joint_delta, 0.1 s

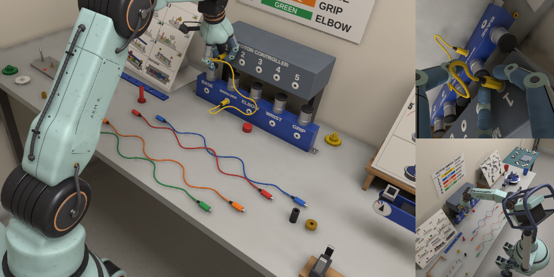R joints -9 18 75 -4 56 7, 608 85 187, 34 2 -94, 94 6 34, 39, tips 0 -39 146, 18 11 147, -19 10 146. Torso joints 118. Base. Camera -253 -500 729, 63 44 -64, 62 -78 8

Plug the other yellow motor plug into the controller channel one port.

R495505482491540526499i499500500m501500500 B500500500
